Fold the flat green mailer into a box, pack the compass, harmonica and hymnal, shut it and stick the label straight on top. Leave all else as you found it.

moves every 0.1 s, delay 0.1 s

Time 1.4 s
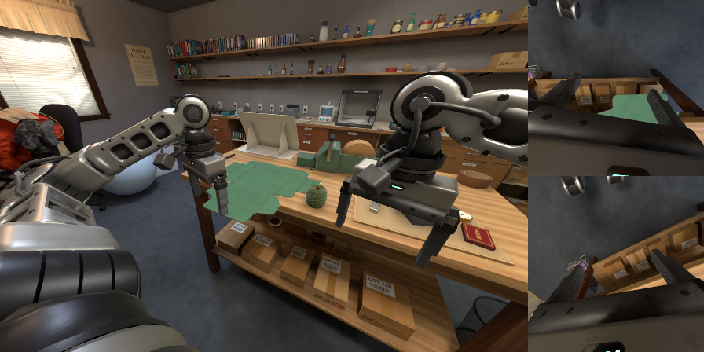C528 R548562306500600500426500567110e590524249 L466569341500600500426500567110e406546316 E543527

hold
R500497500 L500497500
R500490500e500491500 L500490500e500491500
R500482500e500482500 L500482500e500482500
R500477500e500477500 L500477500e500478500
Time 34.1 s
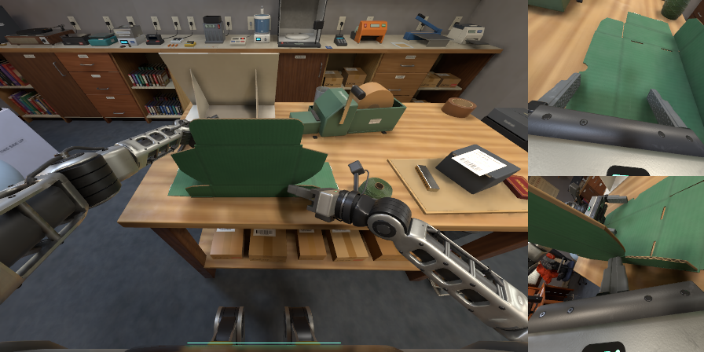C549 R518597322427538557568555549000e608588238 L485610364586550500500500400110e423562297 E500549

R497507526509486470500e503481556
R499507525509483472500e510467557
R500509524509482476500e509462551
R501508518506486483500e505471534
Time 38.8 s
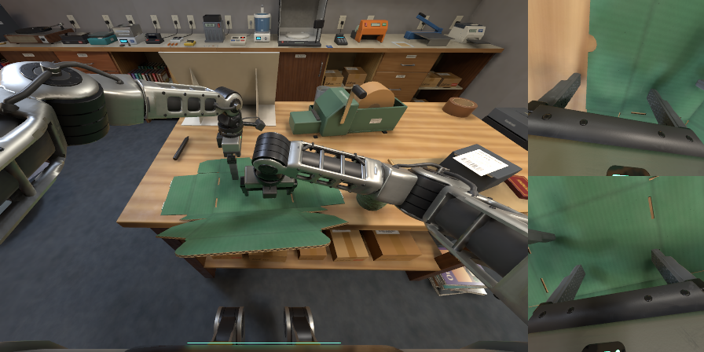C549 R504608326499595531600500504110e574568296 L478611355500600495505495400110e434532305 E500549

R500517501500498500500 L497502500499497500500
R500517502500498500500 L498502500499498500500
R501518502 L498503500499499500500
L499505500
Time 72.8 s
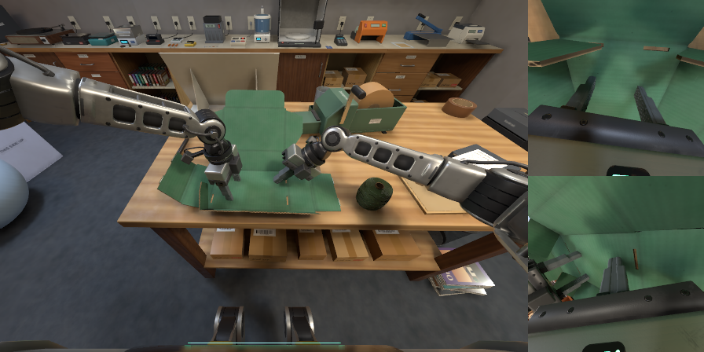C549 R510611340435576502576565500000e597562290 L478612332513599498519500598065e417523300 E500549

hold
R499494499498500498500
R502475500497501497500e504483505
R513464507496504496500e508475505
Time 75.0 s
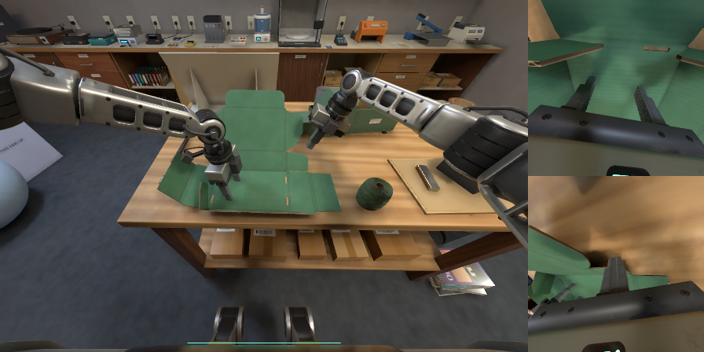C549 R539599367463593501592537490000e586546301 L478612331513599498519500598065e417523300 E500549

hold
hold
R496514500e499502499
R493525497500501500500
R492519489499503499500
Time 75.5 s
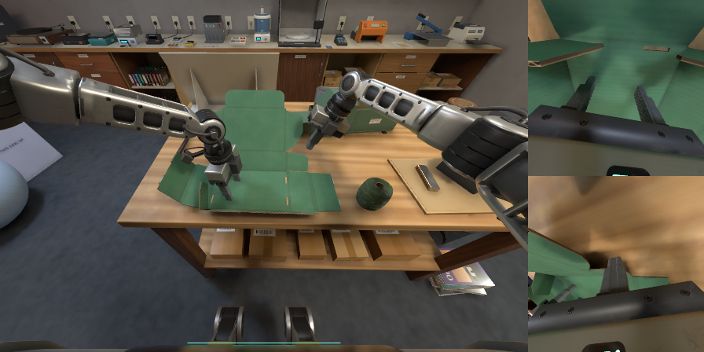C549 R538602367463593501592537489000e586547301 L478612332513599498519500598065e417523300 E500549

R492506480497507497500
R489496474494509496500
R482493469492508496500
R476492472495506497500 L499509502500500499500
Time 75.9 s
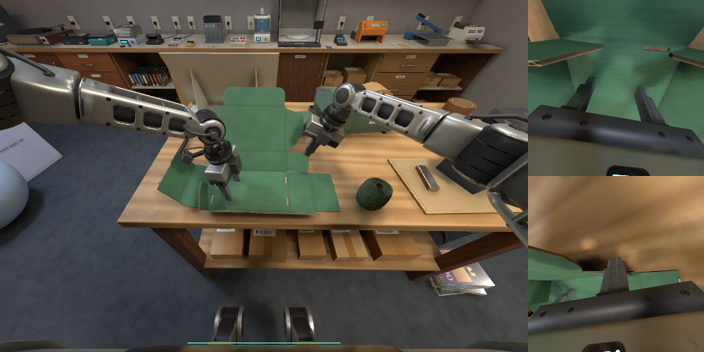C549 R533605358467594499592532478000e591548298 L478612331513599498519500598065e417523300 E500549

R473490478499504498500
R468493486504502498500
R465498493507501498500e490495506
R465505500509500497500
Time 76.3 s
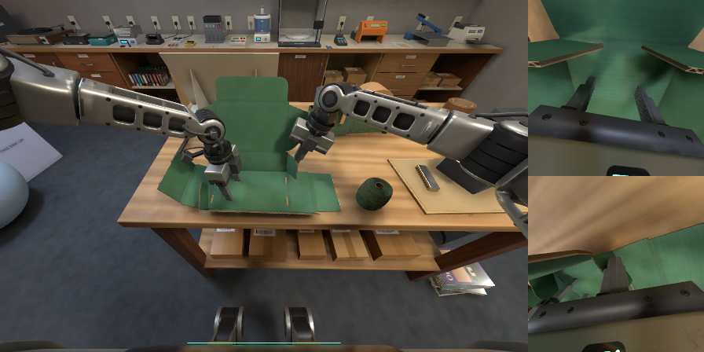C549 R523601350470595502592529473000e591546298 L478612332513599497519500598065e417523300 E500549

R466510507509500496500
R472516514508500496500
R481519517506500496500
R491513511
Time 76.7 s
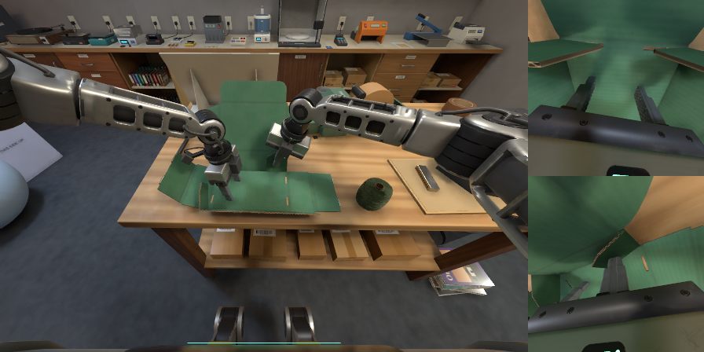C549 R509605352476596515593527476000e582547302 L478612332514599497519500598065e417523300 E500549

R499504502500500500500
R514490492496500503500
R529480483491500505500
R540479481489500503500
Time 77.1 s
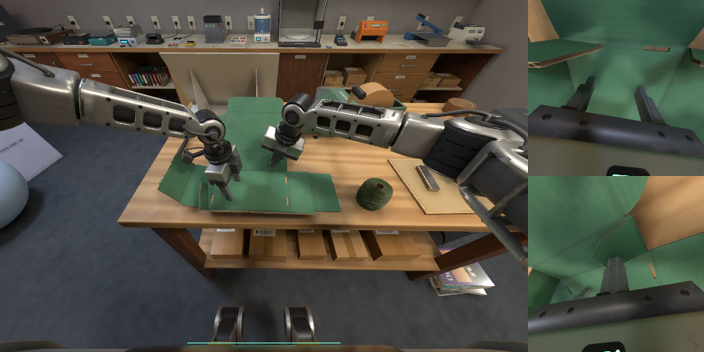C549 R509606352476596515593527476000e581547302 L478612331514599497519500598065e417523300 E500549

R544484481490500500500e533489486
R539485474495500498500
R533486465500500497500
R526487460503500496500
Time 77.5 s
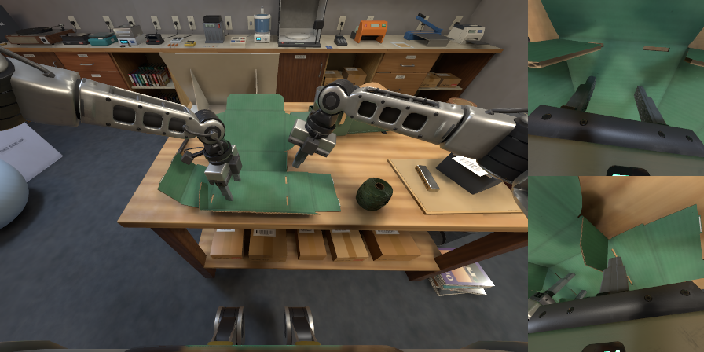C549 R527597342474597504593526472000e597543295 L478612331514599497519500598065e417523300 E500549

R521489457503500496500
R514494454502500498500
R508500451502500499500
R503505450e516497481
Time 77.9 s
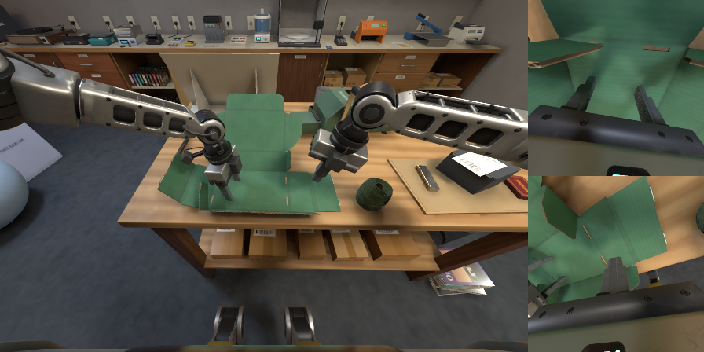C549 R536593323479597509594523474000e611540284 L478612332514599497519500598065e417523300 E500549

R499508451
R497516457500499500500
R497526466
R495537484
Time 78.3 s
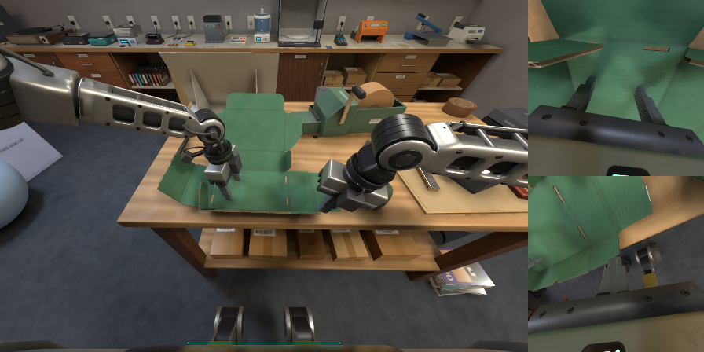C549 R536596302479597511594523474000e617541277 L478612332514599497519500598065e417523300 E500549

R494542502
R494527518498500500500
R495506528
R494491533
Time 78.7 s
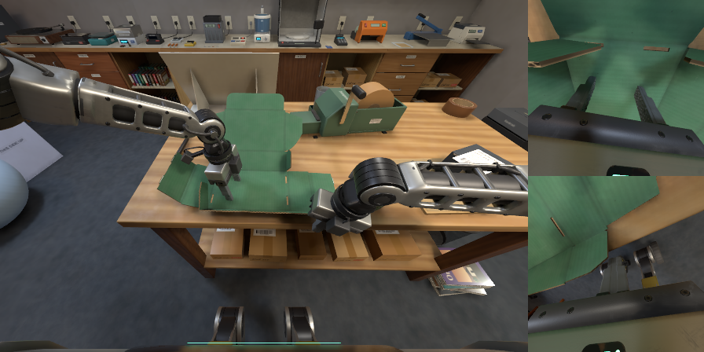C549 R534611301479597510594523474000e615548278 L478612332513599497519500598065e417523300 E500549

R492485534
R485485532502500500500
R477487528503500501500 L499509501
R470490521504500502500
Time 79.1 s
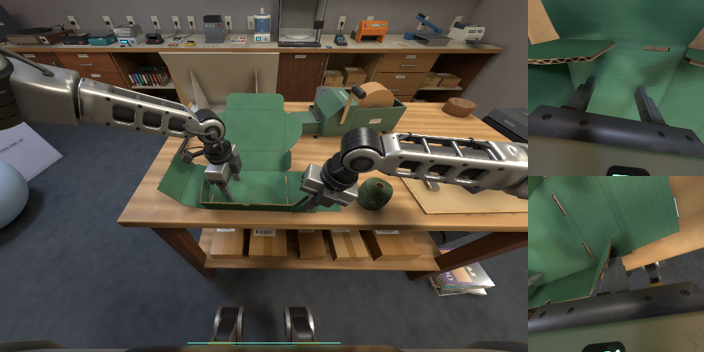C549 R530605315479597510594523475000e609546285 L478612332514599497519500598065e417523300 E500549

R465494514506500502500e476499520
R463501504507500502500
R465506494506500503500
R471512486505500502500
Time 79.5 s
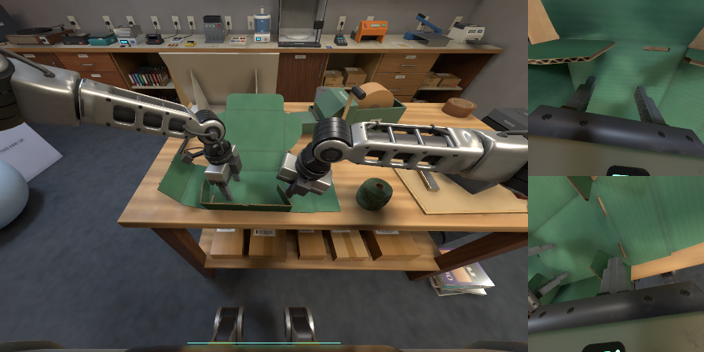C549 R515603320477596518593527477000e598547294 L478612331514599498519500598065e417523300 E500549

R479513483504499501500
R488509489
R499503499
R514495511497500500500
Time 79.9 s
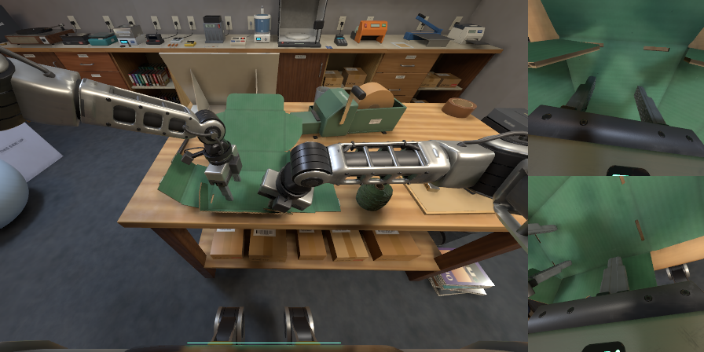C549 R506607314475594524593530479000e592551297 L478612332514599498519500598065e417523300 E500549

R531487522494501499500
R543488521493501497500
R548492515493499495540
R548493515493493494540
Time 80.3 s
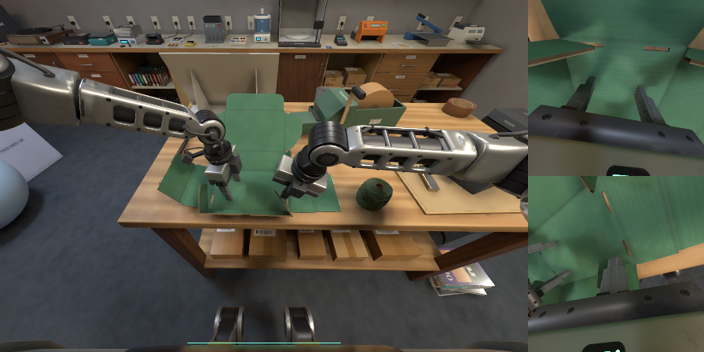C549 R518603321477596517593527476000e600547293 L478612332514599498519500598065e417523300 E500549

R547492519493487492540
R543497521493484491540
R537506521493485490540
R523520517496491491530
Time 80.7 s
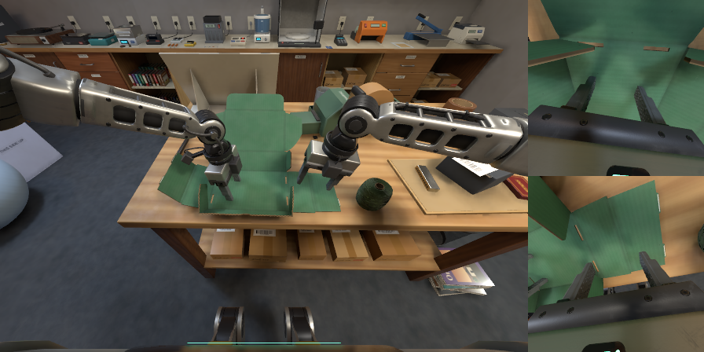C549 R538600328486599505598514490080e607542288 L478612332514599498519500598065e417523300 E500549

R509530511499497493500
R502523505500499495500
R500509502500500498500
hold
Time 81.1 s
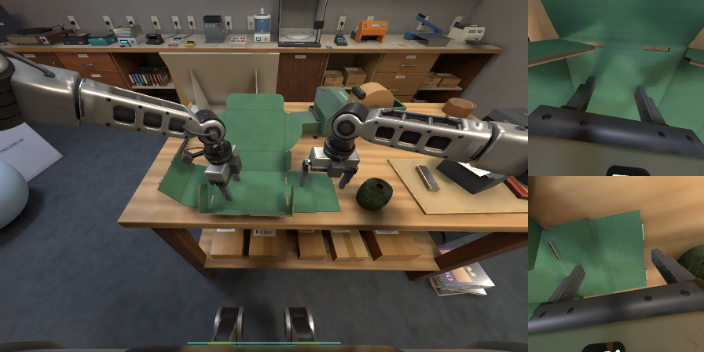C549 R544609333497600500600503498110e603544291 L478612331514599498519500598065e417523300 E500549

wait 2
R500500501
hold
R500500501
R500500501
hold
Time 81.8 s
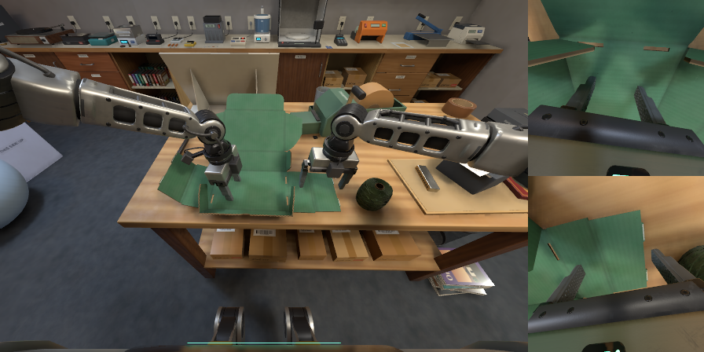C549 R544609333497600500600503498110e603544291 L478612332514599498519500598065e417523300 E500549

hold
R499509502500500501500e500501500
R497515502500500503500e499504500
R491513502e495505503
R487507501
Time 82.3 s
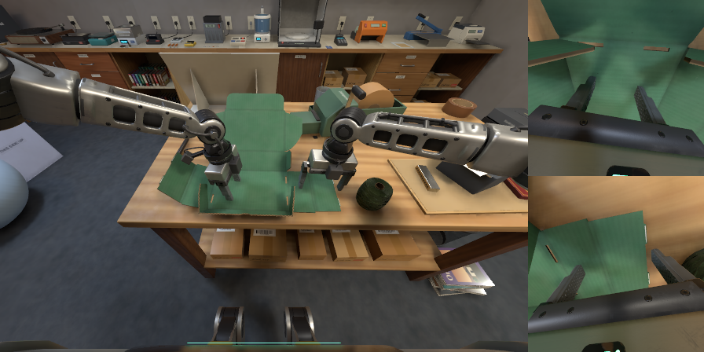C549 R544612333495600500600505498110e603545291 L478612332514599498519500598065e417523300 E500549

R487505501
hold
hold
R491502500
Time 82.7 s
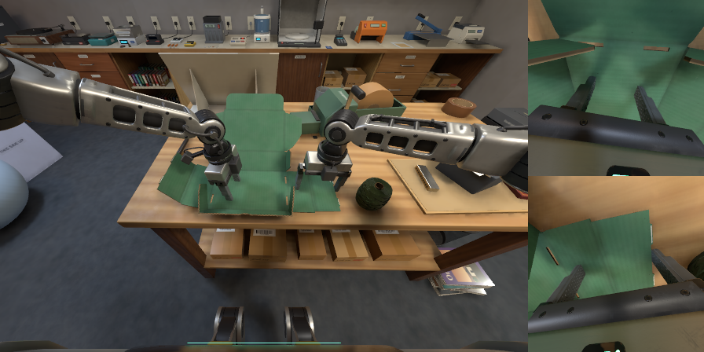C549 R542613334497600500600503497110e601545293 L477612332513599498519500598065e417523300 E500549

R490501500500499505500
R490499501500499506500
R490496501500499507500
R491492500500499511500
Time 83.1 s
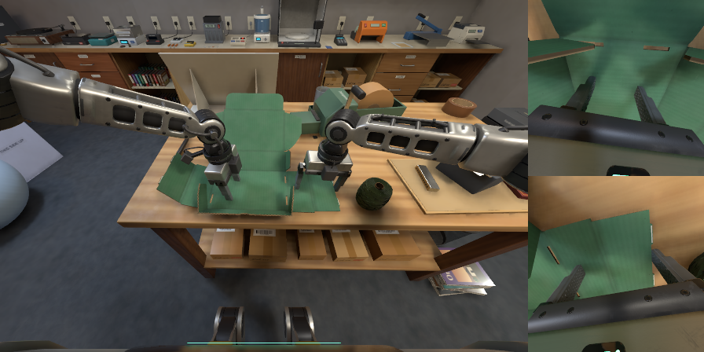C549 R541612334495600500600505497110e601545292 L477612332513599498519500598065e417523300 E500549

R492488500500499516500
R492485500500499520500
R492482500501499523500
R490480500501500522500
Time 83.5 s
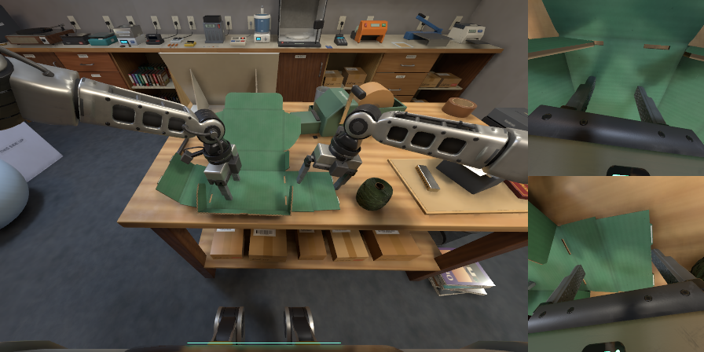C549 R541607333474597500597526498110e607545287 L477612332513599498519500598065e417523300 E500549

R488481500501500518500
R484483500500499512500
R479486500500499508500
R474489500
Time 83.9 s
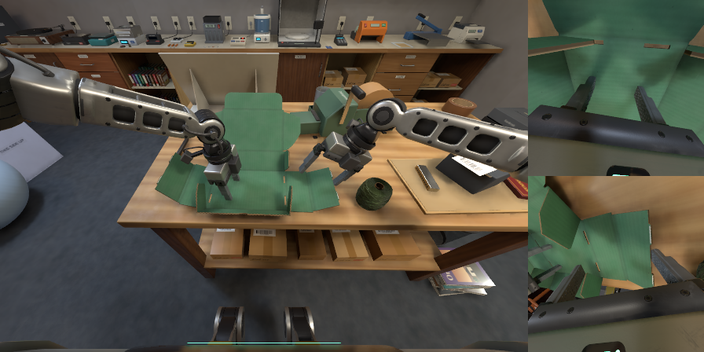C549 R539598334457590502590543498110e613545282 L477612332513599498519500598065e417523300 E500549

R471492500
R470493500
R471494499499499504500e489497512
R471493499499499502500
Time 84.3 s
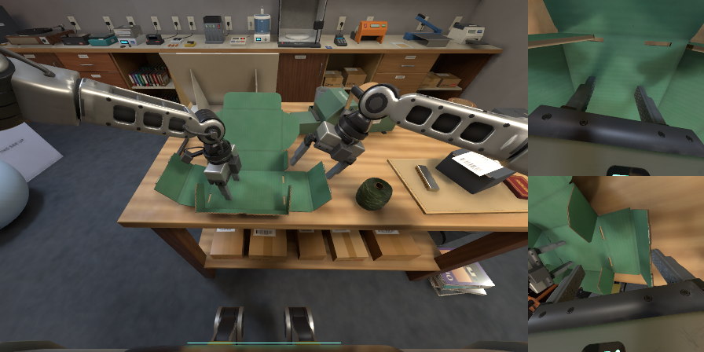C549 R532592334458591502591542498110e610544285 L477612332513599498519500598065e417523300 E500549

R472491500499499500500
R475489500499499498500
R476488501500500496500
R477492501500500496500
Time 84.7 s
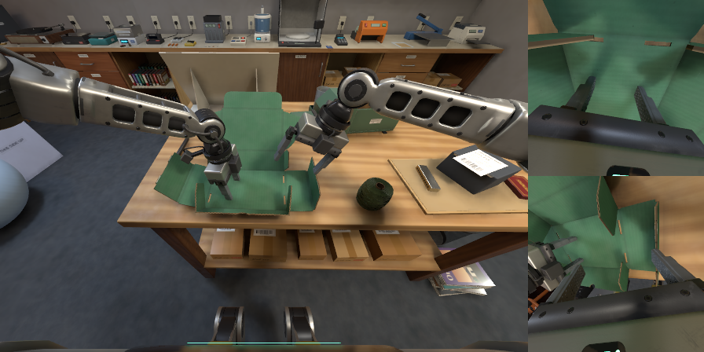C549 R521587334462592501592538498110e603540292 L477612332513599498519500598065e417523300 E500549

R484498501500500496500
R509508501
R535517501500500499500
R549521500500500497500
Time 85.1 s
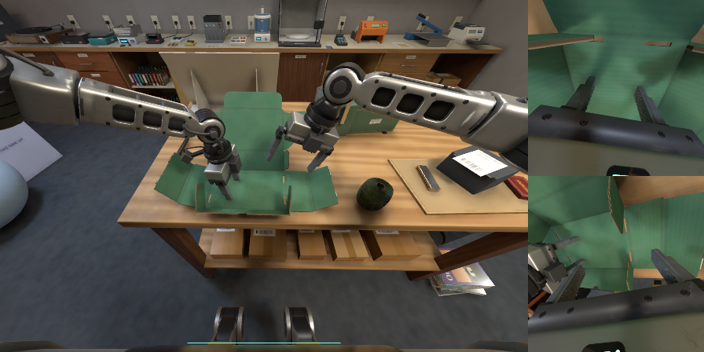C549 R520588334466594501594534498110e598539295 L477612332513599498519500598065e417523300 E500549

R549516499499500494500e523499481
R541495499499500490500e514487489
R531476500499500487500
R516479501500500491500
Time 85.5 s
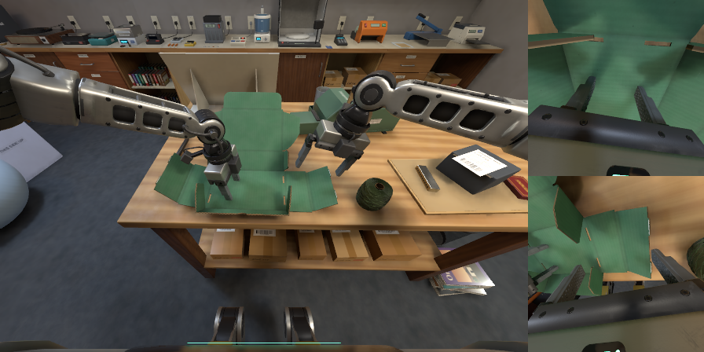C549 R540590333477597501597523498110e608539288 L477612332513599498519500598065e417523300 E500549

R505492501
hold
hold
R501522502499500513500
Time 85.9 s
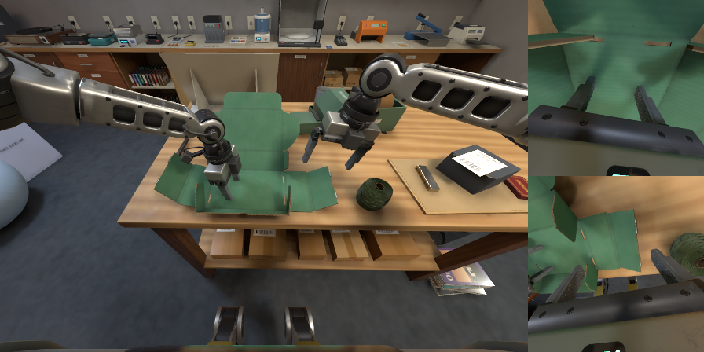C549 R542586333482598501598518498110e608535288 L477612332513599498519500598065e417523300 E500549

R502541502500499527500
R496540502501500533500
R484526502501501532500
R475511502501501522500
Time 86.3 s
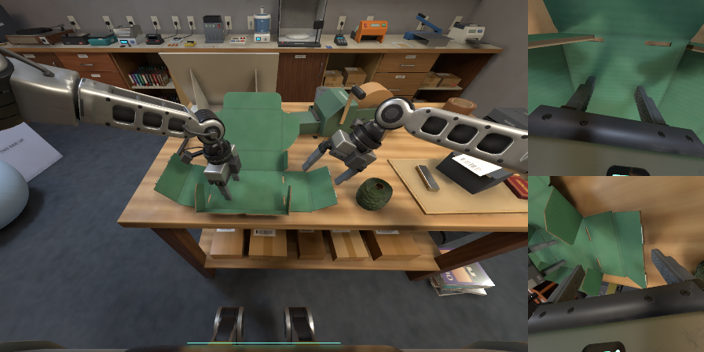C549 R540599333447585500585553499110e615545279 L477612332513599498519500598065e417523300 E500549

R472499503501501512500e495507504
R473489502500500502500
R478484501500500494500
R480482501500500490500
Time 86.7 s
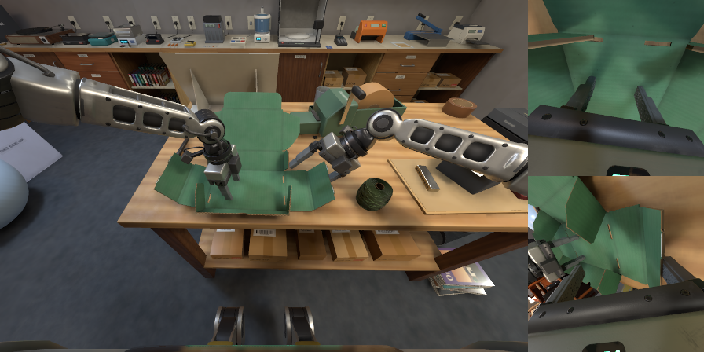C549 R529597334436577501577564499110e613549279 L477612332513599498519500598065e417523300 E500549

R478483502499500488500
R476486502499500488500
R475489502500500488500
R475493501500500488500
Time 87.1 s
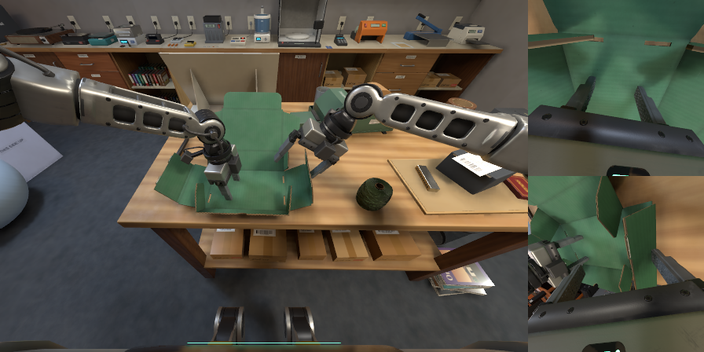C549 R519590334454589501589546498110e603542291 L477612332513599498519500598065e417523300 E500549

R480498501500500490500
R505507501e498496502
R533516500499500500500e522503484
R549517500499500498500e529502478
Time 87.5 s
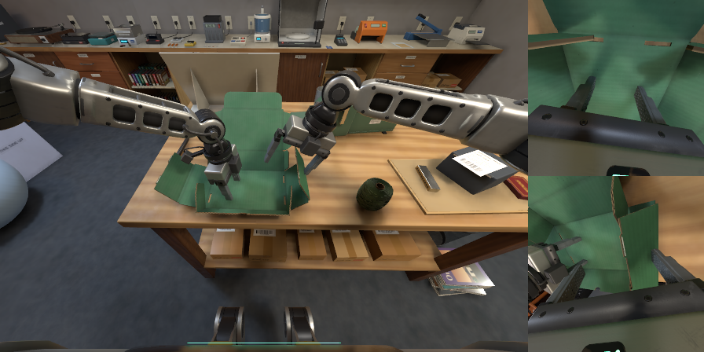C549 R519590334462593501593538499110e598539295 L477612332513599498519500598065e417523300 E500549

R551511499499500492500
R541490500499500485500
R530473500499500483500
R515478501500500489500
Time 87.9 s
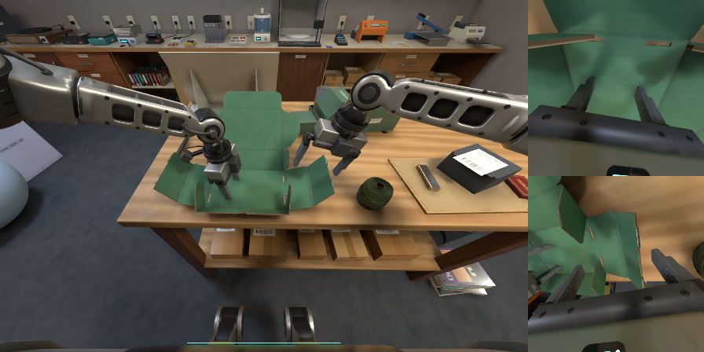C549 R537589334476597501597524498110e607537288 L477612332513599498519500598065e417523300 E500549

R505493501
R501500501
hold
R499500502499502499500
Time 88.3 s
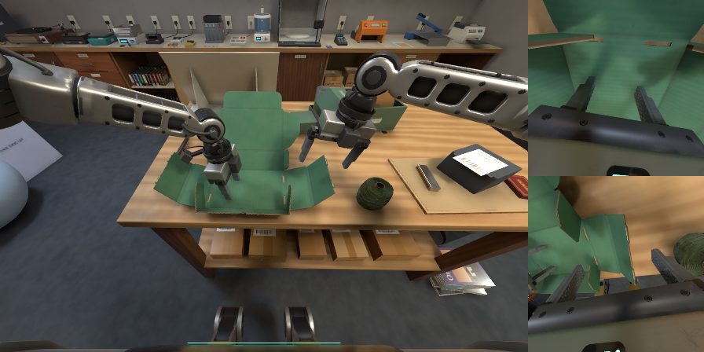C549 R540585333482598501598518498110e607533289 L477612332513599498519500598065e417523300 E500549

R495500506496515497500
R490499510494529494500
R488498512493535493500
R488497513493536493500e475491517
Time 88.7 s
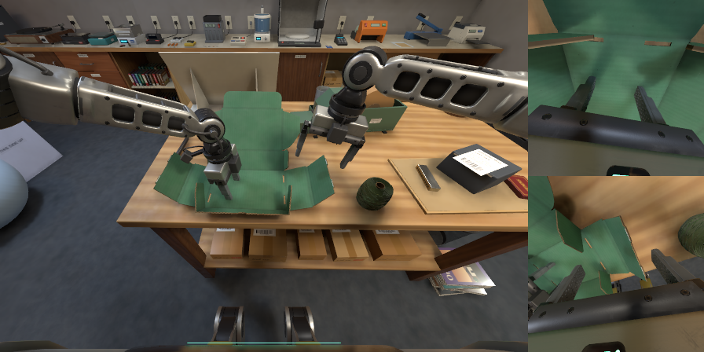C549 R537584337490599498592509462110e600532294 L477612332513599498519500598065e417523300 E500549

R489497512492536493500
R489497511492536493500
R488498511493536493500
R487498512493535493500
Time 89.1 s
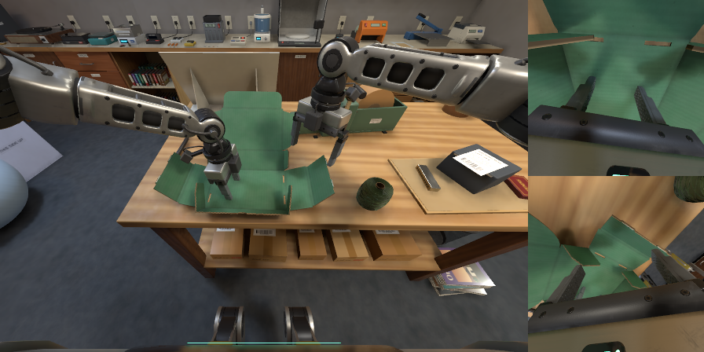C549 R531583341497599490559494419110e588529301 L477612332513599498519500598065e417523300 E500549

R487497512493535493500e472495511
R487498511493535493500e473495509
R484501513494531494500e469498509
R480506515495524495500
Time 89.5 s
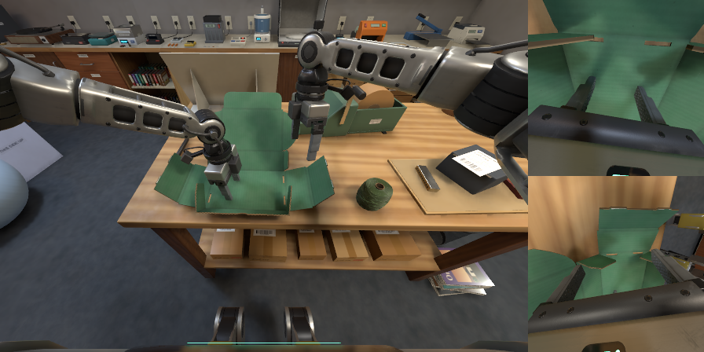C549 R526582345500598481516482403110e579528304 L477612332513599498519500598065e417523300 E500549

R481508514497513497500
R485511510
R492519505
R497525500501500500500
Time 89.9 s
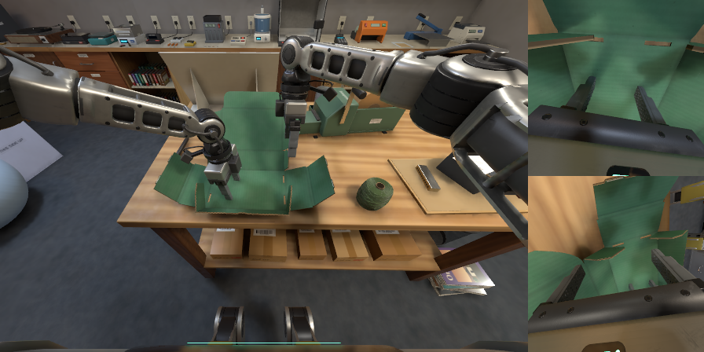C549 R519586350500597477499477403110e566530307 L477612332513599498519500598065e417523300 E500549

R500519491
R500509482502500501500
R500501476
R500498473501500500500e522496496
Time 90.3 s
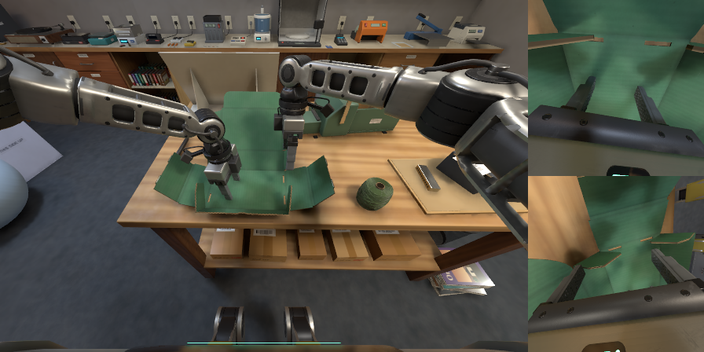C549 R518592343499598480498480402110e572533306 L477612332513599498519500598065e417523300 E500549

R499500471498500500500e518497496
R499503472496500500500e513500497
R500505477496500500500e509502498
R500505483497500500500
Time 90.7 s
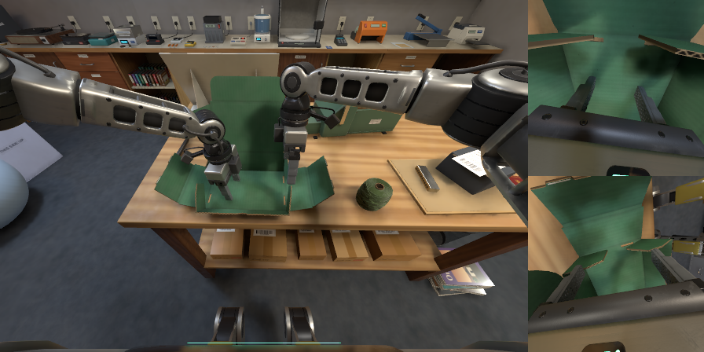C549 R518592331500598478498478402110e579533305 L477612332513599498519500598065e417523300 E500549

R500507483500500500500
R499509481505500500500
R500509486508500500500
R500508494508499500500
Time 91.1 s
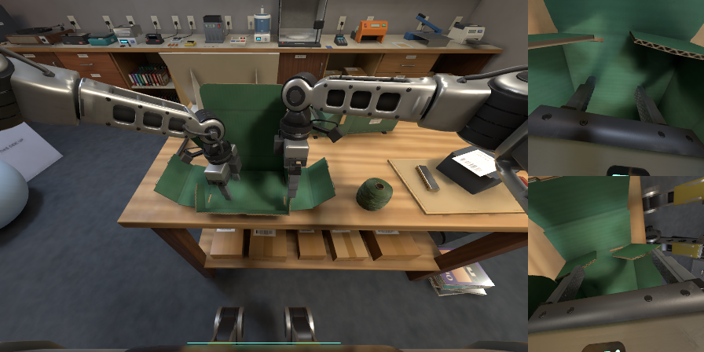C549 R518594325500599484498484401110e582533303 L477612332513599498519500598065e417523300 E500549

R500505506505500500500
R500502514502500500500
R501502519501500500500
R501505518501500500500
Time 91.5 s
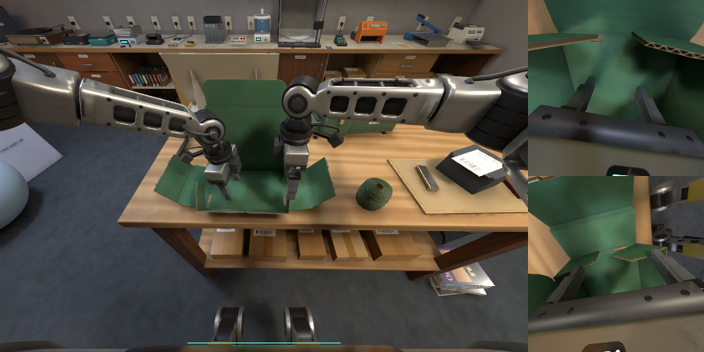C549 R518595327500600493498493400109e584533303 L477612332513599498519500598065e417523300 E500549

R501509515501500500500
R501511512501500500483
R501514508501499499500
R501517505500499499461
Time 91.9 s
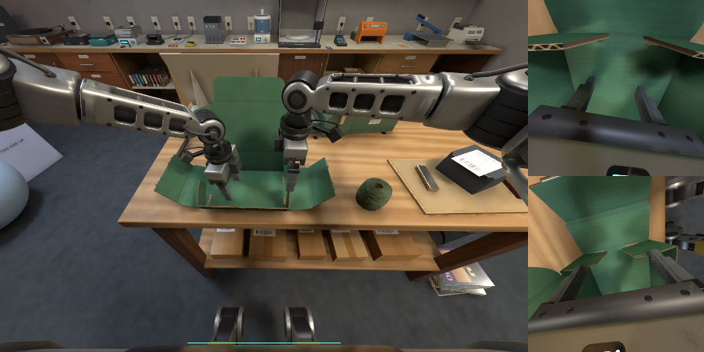C549 R518594332499600500498500400093e584532303 L477612332513599498519500598065e417523300 E500549

R501516503500499500500e499504501
R501513502499500500483e499502501
R502515501497500500500
R501512502497500500489
